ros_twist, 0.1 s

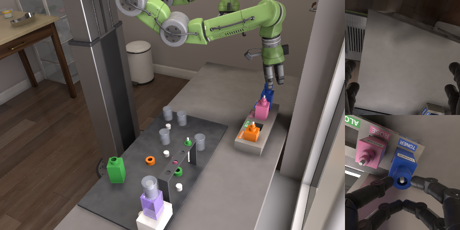R 663 -96 901, 18 5 -98, -27 96 0, 22, tips 19 -19 146, 18 19 146, -18 6 142, -18 -6 142. L 427 233 945, 3 -17 -99, 99 17 0, 126, tips 18 74 147, 18 -74 147, -18 -74 147, -18 74 147. Base. Camera 662 -1070 1453, -31 74 -59, 94 34 -6

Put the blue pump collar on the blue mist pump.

right_twist: {linear: {x: -0.002, y: 0.002, z: -0.024}, angular: {x: 0.00, y: 0.00, z: 0.00}}
right_gripper: {position: 0.007}
right_thumb: {thumb_x: 0.000, thumb_y: 0.000, thumb_z: 0.000}
right_index: {index_x: 0.000, index_y: 0.000, index_z: 0.000}
right_middle: {middle_x: 0.000, middle_y: 0.000, middle_z: 0.000}
right_ring: {ring_x: 0.000, ring_y: 0.000, ring_z: 0.000}
left_twist: {linear: {x: 0.000, y: 0.000, z: 0.000}, angular: {x: 0.00, y: 0.00, z: 0.00}}
left_gripper: {position: 0.126}
left_thumb: {thumb_x: 0.000, thumb_y: 0.000, thumb_z: 0.000}
left_index: {index_x: 0.000, index_y: 0.000, index_z: 0.000}
left_middle: {middle_x: 0.000, middle_y: 0.000, middle_z: 0.000}
left_ring: {ring_x: 0.000, ring_y: 0.000, ring_z: 0.000}
cmd_vel: {linear: {x: 0.000, y: 0.000}, angular: {z: 0.00}}
